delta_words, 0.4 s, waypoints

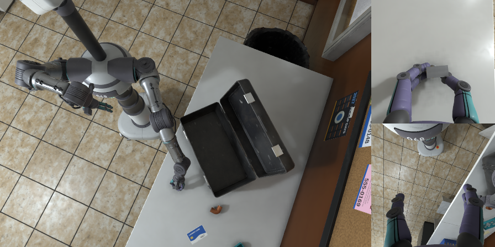R -335 859 244, 0 100 0, 100 0 1, 83, tips 0 -50 96, 8 49 97, -8 49 97. L -49 1190 -58, -17 79 -59, -96 0 27, 10, tips 0 11 96, 8 -10 96, -8 -11 97. Camera 2135, -1 98 21, 100 1 0

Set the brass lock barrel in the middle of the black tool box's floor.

L right 50 up 139 away 58 ccw 11 close 10t500489495i500508497m500508497
